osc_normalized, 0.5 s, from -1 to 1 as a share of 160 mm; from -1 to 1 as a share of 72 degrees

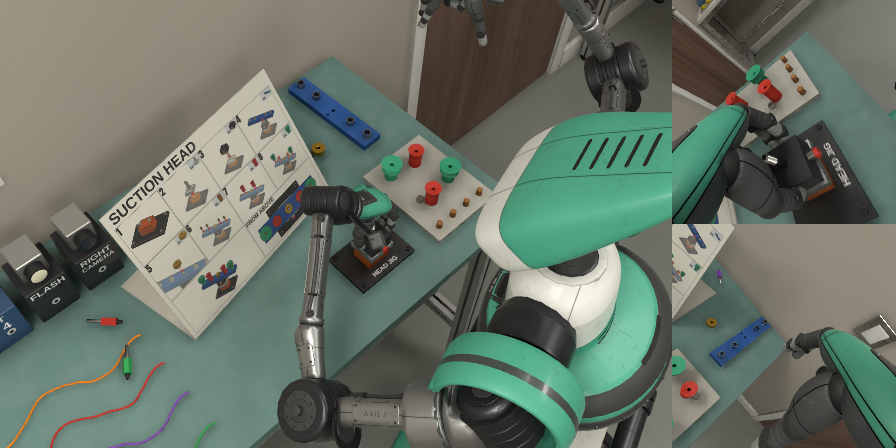R 390 -406 1169, 0 0 -100, 100 0 0, 96, tips 15 -12 123, 24 105 124, 6 106 125, -10 40 69, -21 38 65. L 379 -80 929, 0 -1 -100, 30 95 -1, 45, tips 15 -15 124, 24 -74 126, 6 -75 125, -10 -43 55, -22 -42 51. Base. Camera 69 621 2099, 27 -49 -83, -88 -48 -1

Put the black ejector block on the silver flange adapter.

[0.000, 0.000, 0.000, 0.000, 0.000, 0.000, -1.00, 0.000, 0.000, 0.000, 0.000, 0.000, 0.000, 0.000, 0.000, 0.000, 0.000, 0.000, 0.000, -0.001, 0.002, -0.016, 0.002, 0.006, 0.003, 0.000, 0.000, 0.000, -0.04, -0.018, 0.163, 0.026, 0.006, -0.087, 0.014, 0.006, -0.087, 0.021, 0.000, 0.000, 0.000, 0.000, 0.000, 0.000, 0.000, 0.000, 0.000]
